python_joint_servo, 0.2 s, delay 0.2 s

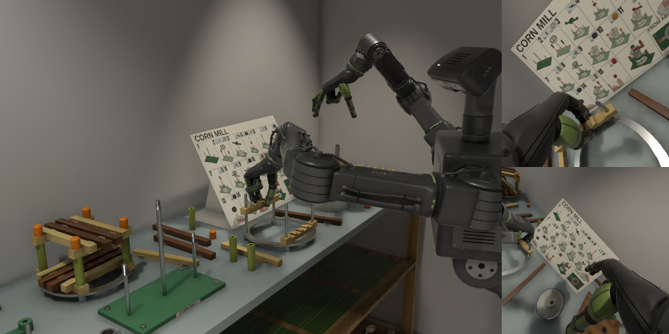R joints 135 64 -83 111 96 -104 53, 384 -294 304, -1 0 -100, 99 -11 -1, 96, tips 15 -12 123, 23 106 124, 6 106 125, -10 40 67, -21 39 60. L joints 98 13 -88 86 68 -72 53, 548 -50 91, 0 2 -100, -92 38 1, 14, tips 15 -33 125, 23 -62 125, 6 -61 125, -10 -43 56, -22 -41 51. Torso joints 260. Base. Camera 199 1220 545, 28 -92 -26, -96 -28 -2
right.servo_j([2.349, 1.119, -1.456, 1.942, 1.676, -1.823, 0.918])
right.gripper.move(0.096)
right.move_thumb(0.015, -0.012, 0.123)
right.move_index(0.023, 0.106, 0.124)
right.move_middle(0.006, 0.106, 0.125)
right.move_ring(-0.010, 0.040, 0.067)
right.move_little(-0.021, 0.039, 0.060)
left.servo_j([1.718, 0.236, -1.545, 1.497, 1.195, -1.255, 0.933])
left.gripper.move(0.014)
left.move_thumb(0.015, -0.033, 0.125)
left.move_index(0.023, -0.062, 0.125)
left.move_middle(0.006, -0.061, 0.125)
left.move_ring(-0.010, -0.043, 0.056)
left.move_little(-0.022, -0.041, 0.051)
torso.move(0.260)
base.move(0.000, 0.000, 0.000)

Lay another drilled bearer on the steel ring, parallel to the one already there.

right.servo_j([2.350, 1.118, -1.455, 1.941, 1.677, -1.825, 0.917])
left.servo_j([1.656, 0.241, -1.608, 1.522, 1.121, -1.187, 0.988])
left.gripper.move(0.000)
left.move_thumb(0.016, -0.043, 0.122)
left.move_index(0.023, -0.057, 0.124)
left.move_middle(0.006, -0.055, 0.123)
left.move_ring(-0.010, -0.042, 0.056)
left.move_little(-0.021, -0.041, 0.052)
